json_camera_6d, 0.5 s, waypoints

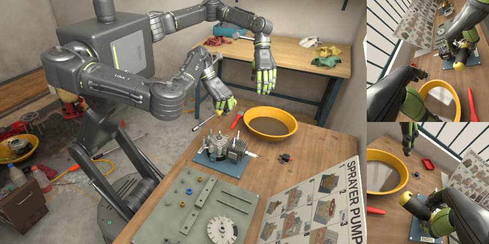R 148 -45 904, 6 79 61, 71 40 -58, 18, tips 15 30 124, 23 65 124, 6 61 125, -10 43 56, -22 42 51. L 294 -150 939, 2 81 59, -1 -59 81, 96, tips 15 12 123, 21 -105 124, 4 -107 125, -13 -107 122, -28 -105 102. Base. Camera 1476, -2 -80 -60
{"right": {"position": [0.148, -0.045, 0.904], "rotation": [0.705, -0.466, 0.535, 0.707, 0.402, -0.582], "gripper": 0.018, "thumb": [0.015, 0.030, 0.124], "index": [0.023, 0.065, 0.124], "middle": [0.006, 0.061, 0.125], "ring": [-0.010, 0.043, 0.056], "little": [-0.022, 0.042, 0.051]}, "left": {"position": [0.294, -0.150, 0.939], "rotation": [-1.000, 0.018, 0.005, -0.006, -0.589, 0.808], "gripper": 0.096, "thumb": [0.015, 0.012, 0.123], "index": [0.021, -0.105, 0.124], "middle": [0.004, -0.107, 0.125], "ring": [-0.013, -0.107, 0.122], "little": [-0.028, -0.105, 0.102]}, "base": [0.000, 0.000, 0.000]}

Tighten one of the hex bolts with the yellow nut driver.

{"right": {"position": [0.141, -0.045, 0.877], "rotation": [0.577, -0.687, 0.441, 0.792, 0.339, -0.508], "gripper": 0.004, "thumb": [0.017, 0.055, 0.115], "index": [0.022, 0.055, 0.121], "middle": [0.005, 0.046, 0.117], "ring": [-0.010, 0.043, 0.056], "little": [-0.021, 0.040, 0.052]}, "left": {"position": [0.269, -0.153, 0.903], "rotation": [-0.975, 0.143, -0.168, -0.220, -0.574, 0.789], "gripper": 0.075, "thumb": [0.015, -0.006, 0.125], "index": [0.021, -0.093, 0.125], "middle": [0.004, -0.094, 0.125], "ring": [-0.013, -0.094, 0.122], "little": [-0.028, -0.096, 0.107]}, "base": [0.000, 0.000, 0.000]}
